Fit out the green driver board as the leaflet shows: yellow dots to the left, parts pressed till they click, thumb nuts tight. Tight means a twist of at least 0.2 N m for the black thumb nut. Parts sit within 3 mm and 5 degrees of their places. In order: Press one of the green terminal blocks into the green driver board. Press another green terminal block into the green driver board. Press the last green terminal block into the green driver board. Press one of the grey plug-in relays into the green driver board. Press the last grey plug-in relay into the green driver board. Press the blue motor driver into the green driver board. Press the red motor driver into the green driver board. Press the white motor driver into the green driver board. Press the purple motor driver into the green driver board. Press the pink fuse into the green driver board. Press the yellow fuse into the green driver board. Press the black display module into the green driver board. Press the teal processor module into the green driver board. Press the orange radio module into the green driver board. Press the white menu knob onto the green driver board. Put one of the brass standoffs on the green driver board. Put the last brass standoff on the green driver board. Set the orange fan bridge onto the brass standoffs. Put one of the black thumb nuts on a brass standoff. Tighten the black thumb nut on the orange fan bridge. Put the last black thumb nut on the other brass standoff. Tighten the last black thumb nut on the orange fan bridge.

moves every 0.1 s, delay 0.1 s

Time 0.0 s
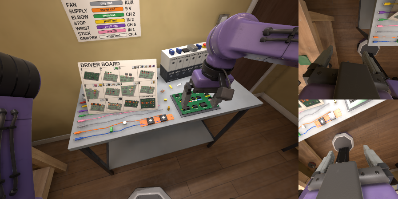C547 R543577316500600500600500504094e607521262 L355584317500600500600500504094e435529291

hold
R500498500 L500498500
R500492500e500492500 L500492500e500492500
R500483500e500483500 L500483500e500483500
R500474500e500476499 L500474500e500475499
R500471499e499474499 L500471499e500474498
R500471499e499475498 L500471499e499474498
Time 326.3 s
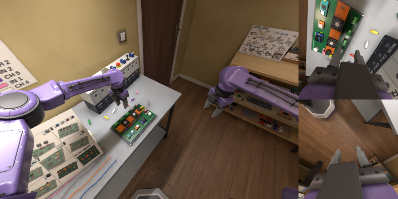C547 R578619341500600500470500595049e626566271 L456637366500600500407500537042e408562299

L443480486499475500500
L444477487499476500500
L445475487499475500500
L445474487498474500500e474490473
L445474487498472500500e476492473
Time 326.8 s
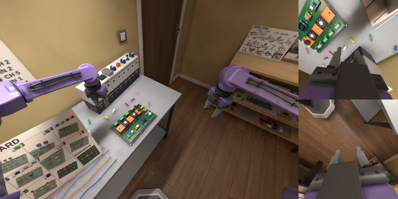C547 R578619341500600500470500595049e626566271 L430627360501600500400501498042e392555287

L444476488498470500500e479494475
L442480490497468500500e483496478
L440486493497468500500
L439492496497468499500
L441497497497470499500
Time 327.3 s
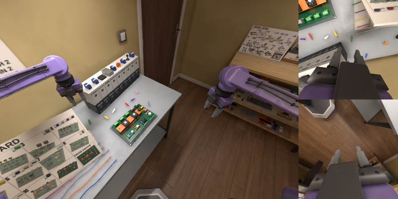C547 R578619341500600500470500595049e626566271 L404617355502600498412501452042e382552275

L446501496498475499500
L456501496498482499500
L469501496499489500500
L482500497499494500500
L492500499
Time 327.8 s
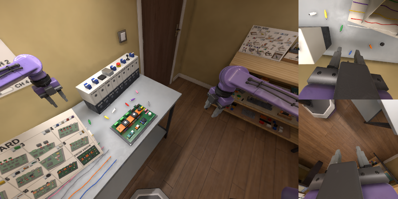C547 R578619341500600500470500595049e626566271 L381617353506600496435500424042e380553272

hold
hold
hold
hold
Le502494500
Le507484501
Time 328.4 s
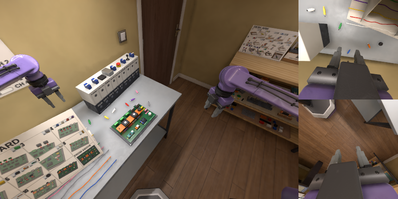C547 R578619341500600500470500595049e626566271 L379617353506600495437500422042e379554272

Le511477503
Le514475504
Le517475506
Le519476507
Le522476508
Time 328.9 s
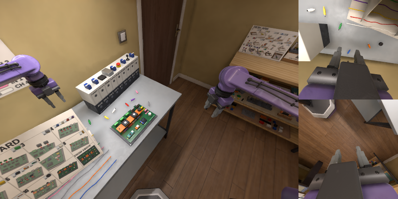C547 R578619341500600500470500595049e626566271 L379617353506600495437500422042e384545274

Le524477509
Le526479511
Le527482512
Le526485511
hold
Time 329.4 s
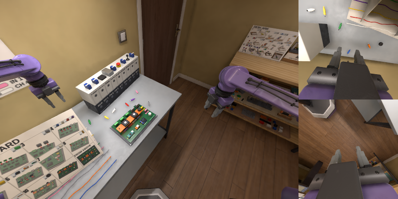C547 R578619341500600500470500595049e626566271 L379617353506600495437500422042e395535278

hold
hold
hold
L495503495
L488508491501500500500
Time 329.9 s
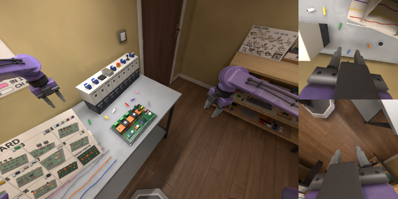C547 R578619341500600500470500595049e626566271 L379617353506600496437500422042e399533280

L478521488502499501500
L469533487
L463543483502499501500e484517498
L461545479502500502500
L462544472502501503500
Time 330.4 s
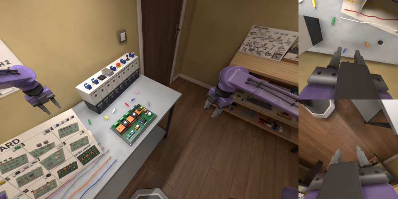C547 R578619341500600500470500595049e626566271 L368627348505600498438501422042e394537279

L465541466501502503500
L467536459499502502500
L469531453498502500500
L470526449496502498500
L472524447494500495500
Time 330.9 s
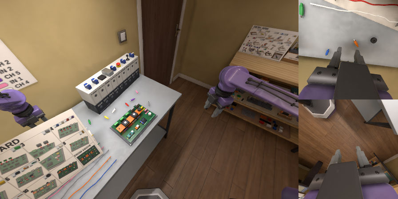C547 R578619341500600500470500595049e626566271 L352646331502600498436500423042e384543273

L475521448493499492500
L480520453493497490500
L487519466495498492500
L493517481496499495500
L498510493498499498500
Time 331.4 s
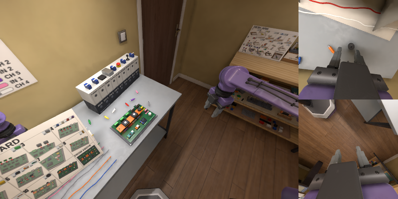C547 R578619341500600500470500595049e626566271 L341656309514598489437500422042e376551264

hold
L501500500
hold
hold
hold
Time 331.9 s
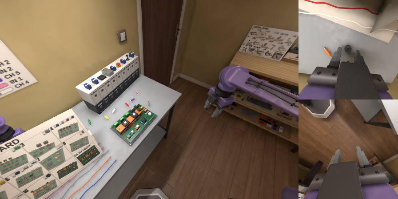C547 R578619341500600500470500595049e626566271 L341659307516598487438500422042e375554263

hold
L500506500
L501512499
L500518499
L500519499
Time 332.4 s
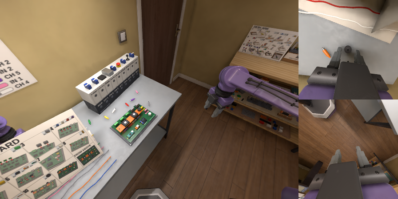C547 R578619341500600500470500595049e626566271 L341662307516598487438500422042e374555264

L500516500
L500510500
L500504500
L500501500
hold
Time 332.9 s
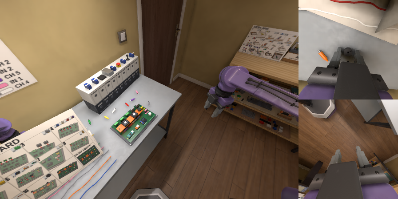C547 R578619341500600500470500595049e626566271 L341667307516598487438500422042e374559266

L500501500500500500460
L500500500500500500460
L500500500500500500475
hold
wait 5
Le494505489
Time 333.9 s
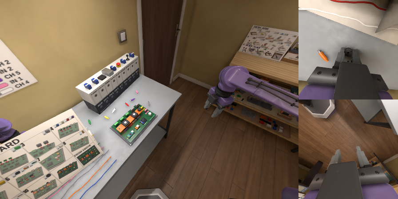C547 R578619341500600500470500595049e626566271 L341667307516598487438500422025e374559266

Le489511482
Le488513477
Le490513480
Le491515480
Le492517481
